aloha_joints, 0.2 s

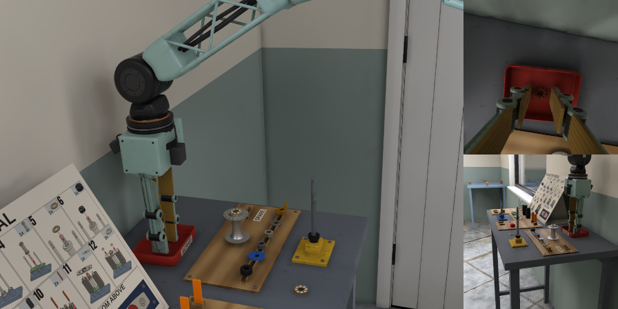R joints 2 65 56 0 59 -4, 1062 -30 31, 0 0 -100, 4 -100 0, 36. Torso joints 164. Camera 548 862 612, 34 -86 -37, -94 -35 -6
[0.028, 1.135, 0.982, -0.004, 1.026, -0.069, 0.21, 0.164]

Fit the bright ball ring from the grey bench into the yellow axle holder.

[0.027, 1.114, 0.992, -0.004, 1.037, -0.069, 0.21, 0.164]
